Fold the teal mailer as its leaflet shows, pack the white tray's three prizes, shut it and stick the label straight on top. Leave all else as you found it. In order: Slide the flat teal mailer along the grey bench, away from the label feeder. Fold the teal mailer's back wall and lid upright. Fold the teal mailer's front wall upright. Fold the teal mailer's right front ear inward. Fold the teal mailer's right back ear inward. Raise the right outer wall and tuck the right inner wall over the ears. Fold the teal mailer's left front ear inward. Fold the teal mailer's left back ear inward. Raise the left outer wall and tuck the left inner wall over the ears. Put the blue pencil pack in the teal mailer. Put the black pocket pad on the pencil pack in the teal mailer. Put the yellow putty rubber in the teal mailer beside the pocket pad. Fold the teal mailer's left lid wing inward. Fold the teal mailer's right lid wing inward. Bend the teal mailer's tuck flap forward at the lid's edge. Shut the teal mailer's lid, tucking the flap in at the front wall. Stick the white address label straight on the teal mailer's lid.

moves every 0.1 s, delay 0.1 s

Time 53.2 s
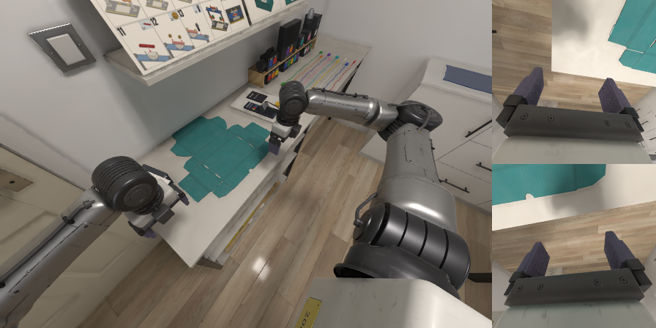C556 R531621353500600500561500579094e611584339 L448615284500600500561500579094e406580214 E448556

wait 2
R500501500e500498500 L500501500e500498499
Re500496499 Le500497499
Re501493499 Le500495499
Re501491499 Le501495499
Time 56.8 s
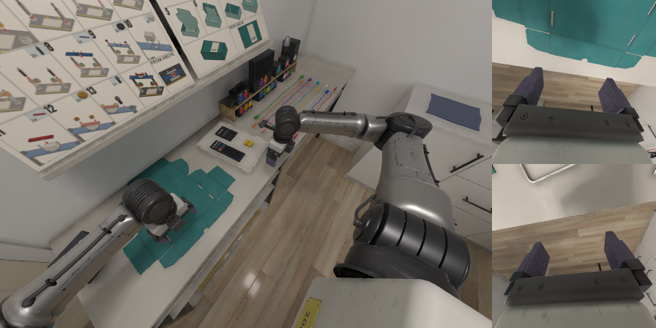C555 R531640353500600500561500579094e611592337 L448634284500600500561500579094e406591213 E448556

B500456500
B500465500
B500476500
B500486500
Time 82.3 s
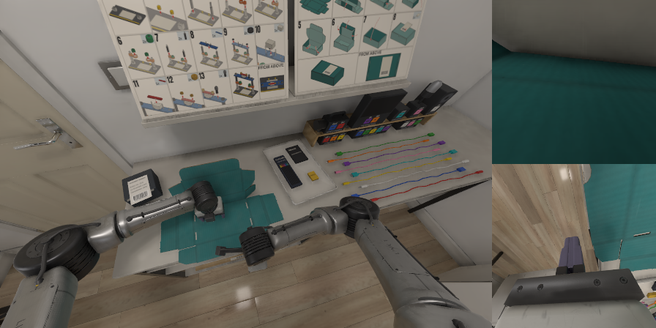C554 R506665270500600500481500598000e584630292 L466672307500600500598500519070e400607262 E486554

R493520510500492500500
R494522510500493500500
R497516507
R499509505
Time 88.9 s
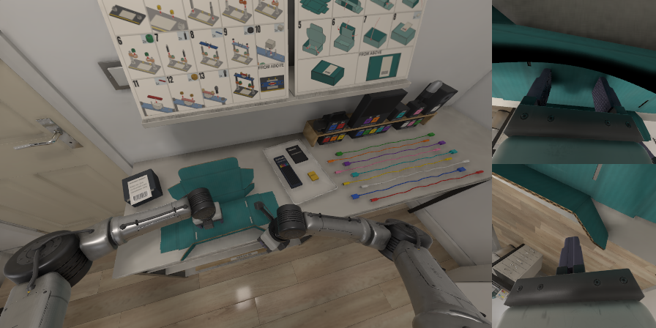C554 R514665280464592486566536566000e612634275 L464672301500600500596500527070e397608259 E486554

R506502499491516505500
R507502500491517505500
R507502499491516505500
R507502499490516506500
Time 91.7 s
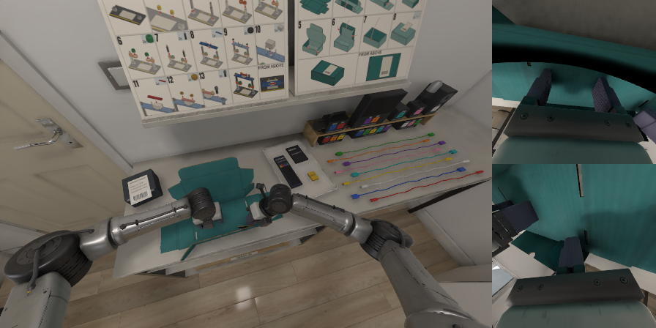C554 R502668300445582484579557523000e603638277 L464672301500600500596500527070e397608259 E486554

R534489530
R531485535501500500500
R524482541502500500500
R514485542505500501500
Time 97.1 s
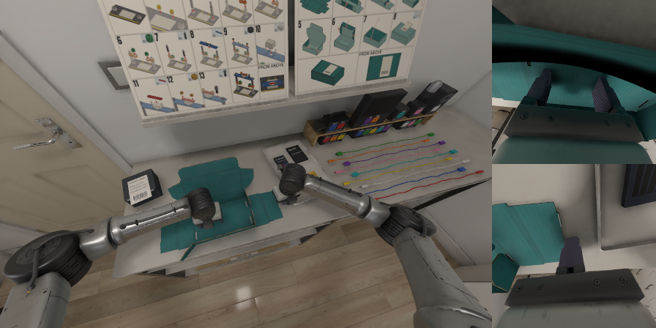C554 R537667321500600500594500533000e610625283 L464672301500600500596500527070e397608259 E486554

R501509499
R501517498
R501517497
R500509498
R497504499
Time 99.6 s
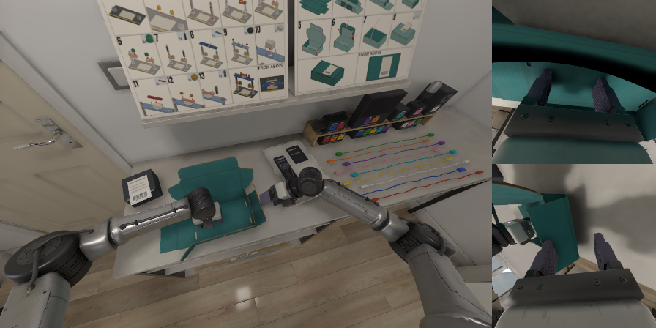C554 R518655315434575495573566521063e617630273 L464672301500600500596500527069e396608259 E486554

R481511494494495501500
R484510494495496499500
R486507494497497497488
R487503494499498493500
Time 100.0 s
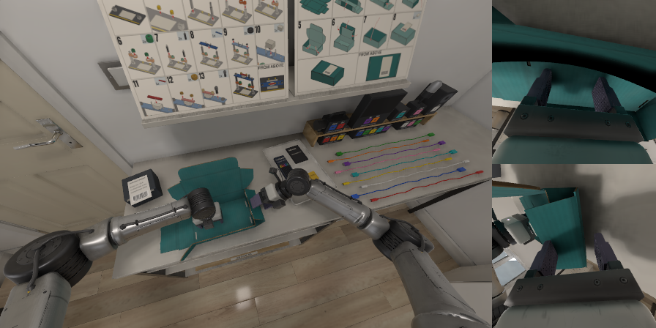C554 R510658312432572484569569520063e610634276 L464672301500600500596500527069e396608259 E486554

R487500494502499488486
R488499494504500484500
R490500495505500482497
R492501496505500481500
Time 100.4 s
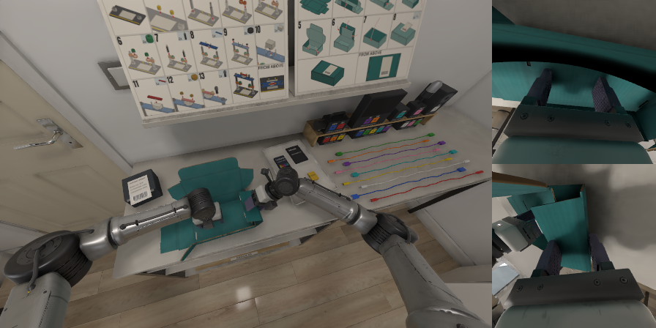C554 R504659310444581484578558522049e603634281 L464672301500600500596500527069e397608259 E486554

R492502496505500481500
R493502497505500482500
R494503497506500482496
R497505499509500484500
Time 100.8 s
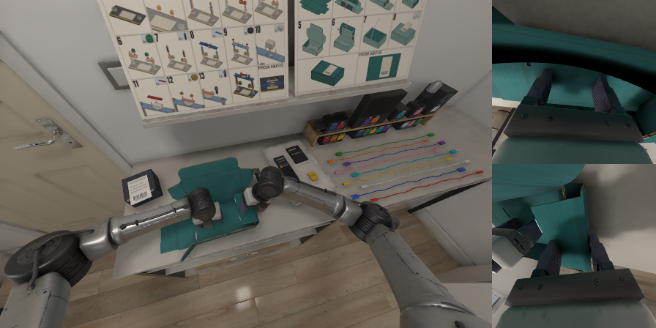C554 R501659309467594491590534526049e593631289 L464672301500600500596500527069e397608259 E486554

R499508500513501487492
R503511502516501489500
R506515502518501490489
R508517503519502491500
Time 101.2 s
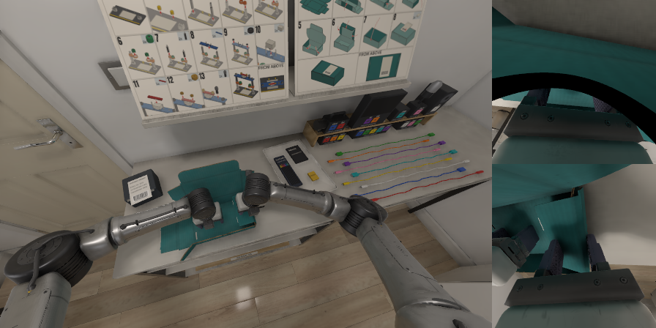C554 R499660309485599507595513528041e586629292 L465672301500600500596500527069e397608259 E486554

R510520504519503492488
R511523504517503493500
R512525505514503495464
R512526505509502496500e507505495
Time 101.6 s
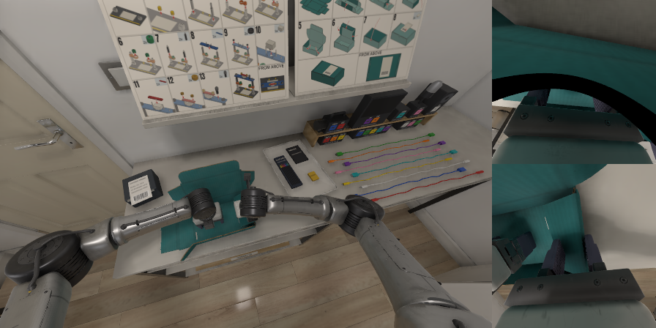C554 R499659309490595530596501528035e585629292 L465672301500600500596500527069e397608259 E486554

R502501499499500500500e499500500 L502501499500500500500
R501500499497500499510
R494491498498499502514
hold
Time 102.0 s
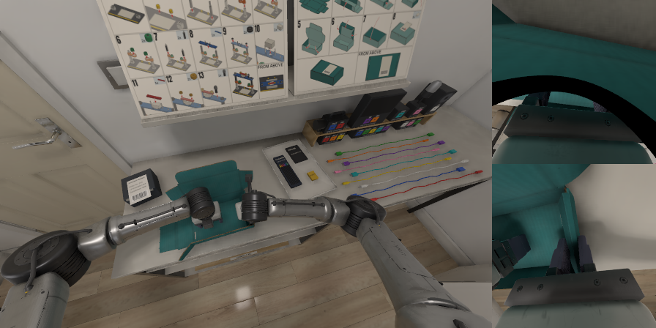C554 R501659309491594533596500527013e586629292 L464671301500600500596500527067e396607259 E486554

R496497498
hold
hold
hold
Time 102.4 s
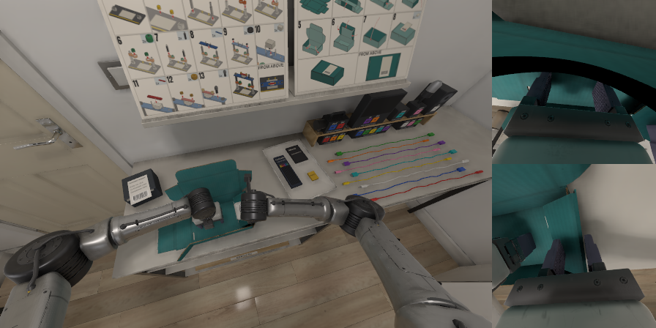C554 R500659309490594532596501528035e585629293 L465672300500600500596500527070e397608259 E486554

hold
L500506500
R499502500 L500511500
R497503501501500499503 L500512500
R495503501
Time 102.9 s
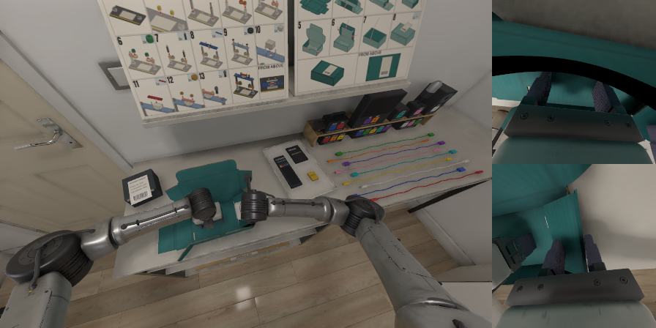C554 R500659309490594532596501528035e585629292 L465672301500600500596500527070e397608259 E486554

R496502501
hold
hold
hold
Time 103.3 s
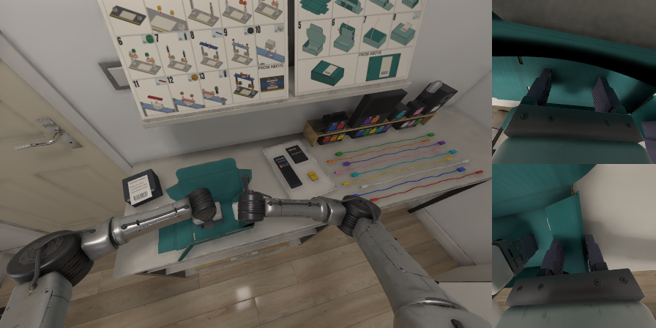C554 R498660309490594533596500528038e583630293 L465672301500600500596500527070e397608259 E486554

hold
R501501501500500500494
R502503502
R503505502501499500487
R504506502
R504505501
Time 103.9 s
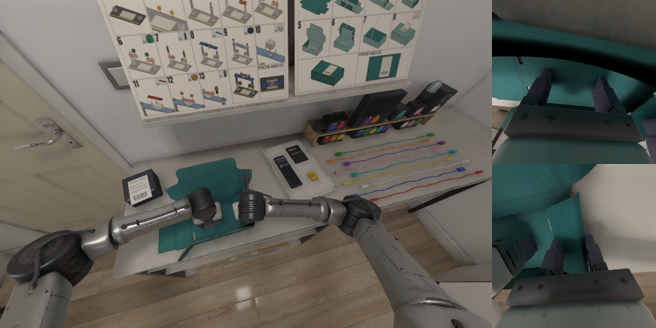C554 R498660310490594533596500528038e584630292 L465672301500600500596500527070e397608259 E486554

R503505500501500500500
R502505500501500500490
R503506500501500500492
R503506500501500500500
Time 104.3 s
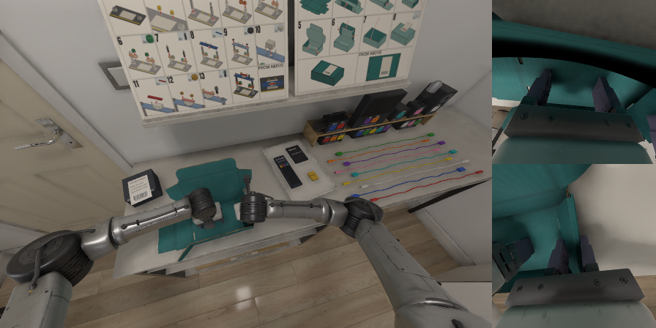C554 R499662310490593535596500528020e585630292 L465672301500600500596500527070e397608259 E486554

R504507500501500500497
R504508500501500499490
R505508500500499499490
R505507500500499500481
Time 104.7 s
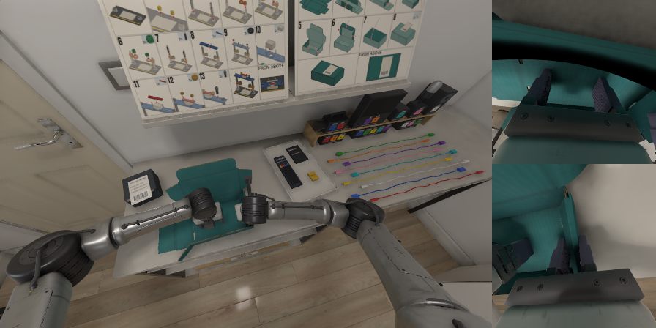C554 R500663310489593536596501528019e586631291 L465672301500600500596500527070e397608259 E486554

R506506500
R505506500
hold
hold
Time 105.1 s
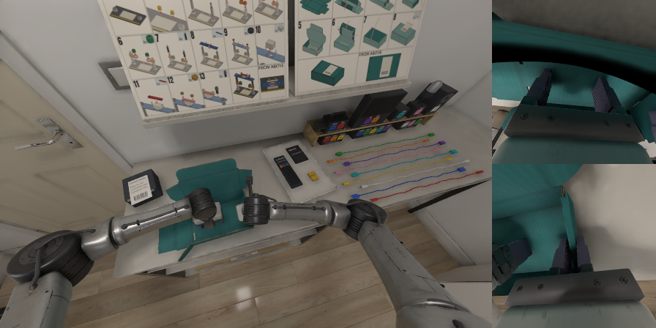C554 R500664310487592536596502528012e588631290 L465672301500600500596500527070e397608259 E486554

hold
hold
hold
R503504500499499499500
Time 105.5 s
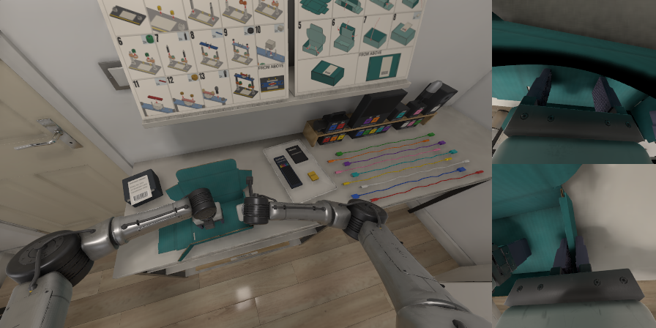C554 R500664310487592536596502528010e588631290 L465672300500600500596500527070e397608259 E486554

hold
hold
hold
hold
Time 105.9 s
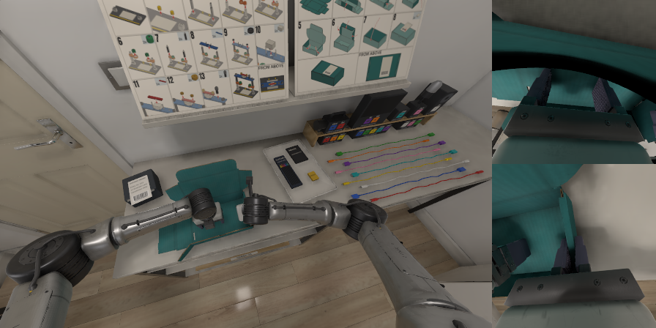C554 R500664310488592536596501528009e587631290 L465672301500600500596500527070e397608259 E486554

R503502500499500499500
R503500500
R503499500499500499500
hold
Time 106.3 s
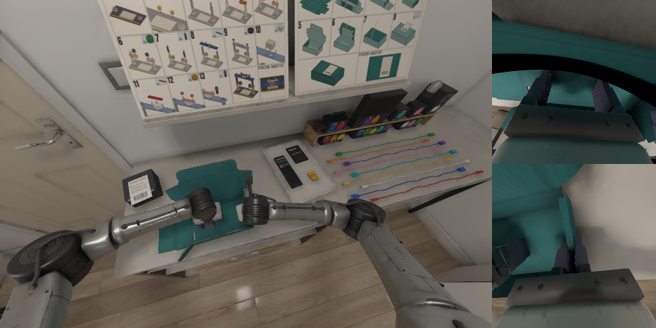C554 R501664310489592537596500528008e587631291 L465672301500600500596500527070e397608259 E486554

hold
R503501500500500500507
R503502500501500500500
R503504500503500500500
R503506500504500501500
R503507500504499501500
R503509499503499500507
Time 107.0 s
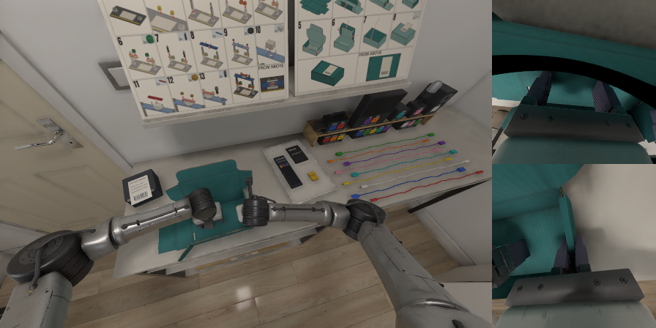C554 R501664310489591539596500528009e587631290 L465672301500600500596500527070e397608259 E486554

R503509499502500500500
R503509499502500501500
R503509499502500501500
R503509499503499500500
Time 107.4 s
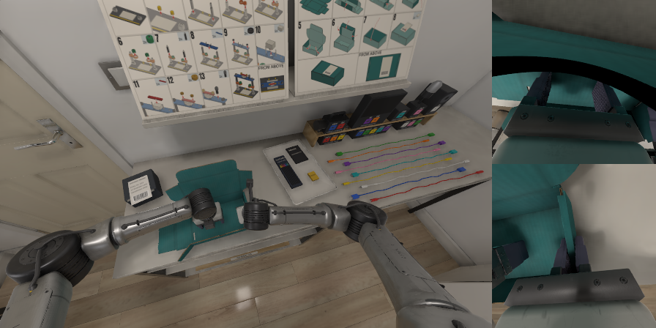C554 R501666310488590543596500528009e588632289 L465672300500600500596500527070e397608259 E486554

R503509499503499500500
R503509500502500501500
R503510499501500500500
R503510500
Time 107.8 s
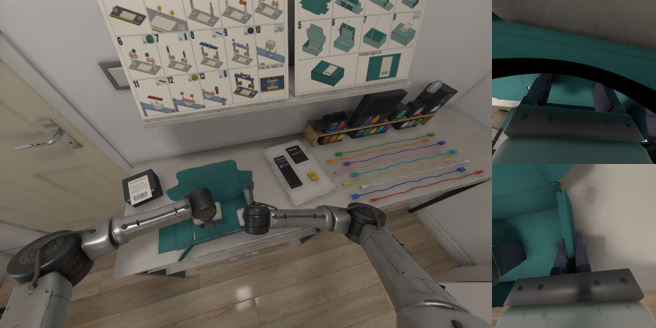C554 R501667310487588546596500528009e589633288 L465672301500600500596500527070e397608259 E486554

R503512500
R504514500
R504515500
R504516500
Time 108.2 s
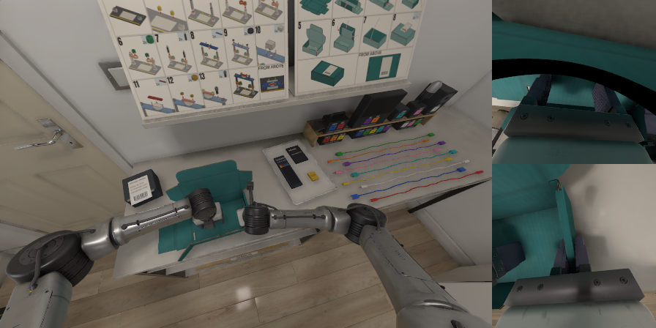C554 R501668310487588546596500528009e589634288 L465672300500600500596500527070e397608259 E486554

R504516500
hold
hold
hold
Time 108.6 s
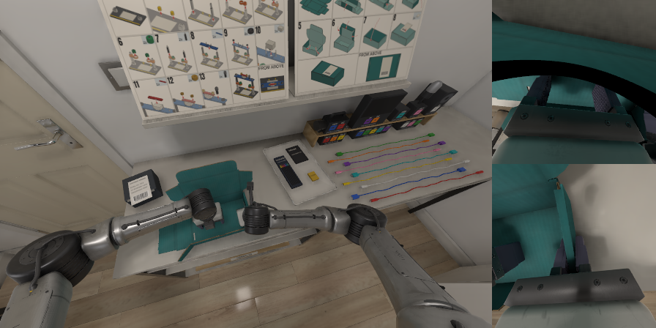C554 R501668310487588545596500528009e589634288 L465672300500600500596500527070e397609259 E486554

hold
hold
R504513500502499500490
R503512500
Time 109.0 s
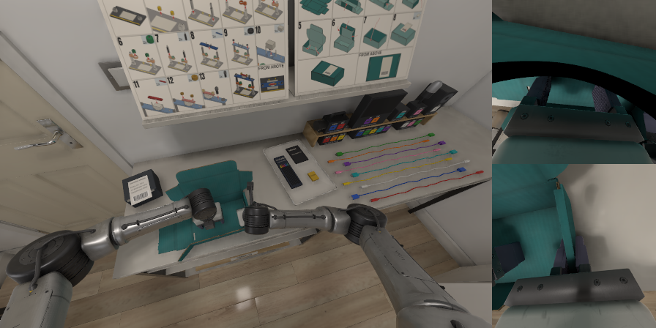C554 R501668310487588545596500528009e589634288 L465672300500600500596500527070e397608259 E486554

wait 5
R504513500502499500508
R504514500
R504515500
R504516500 L500512499
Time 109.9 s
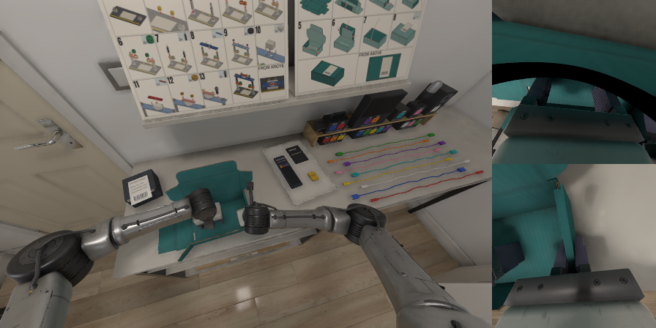C554 R501668310487588545596500528009e589634288 L465672300500600500596500527070e397608259 E486554

hold
hold
hold
hold
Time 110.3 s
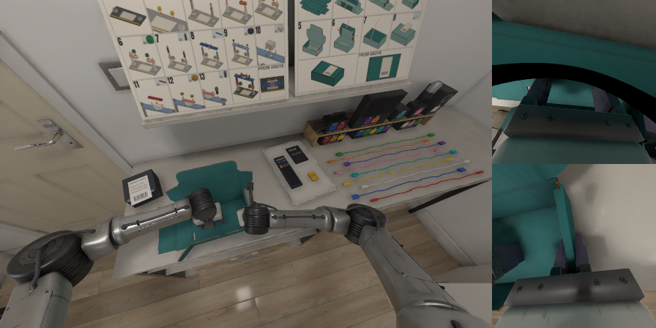C554 R501669310487588545596500528010e589634288 L465672300500600500596500527070e397609259 E486554

hold
hold
hold
hold
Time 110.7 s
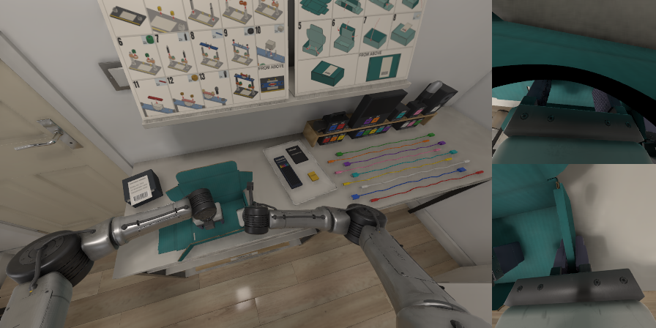C554 R501669310487588545596500528010e589634288 L465672300500600500596500527070e397609259 E486554

hold
hold
hold
hold
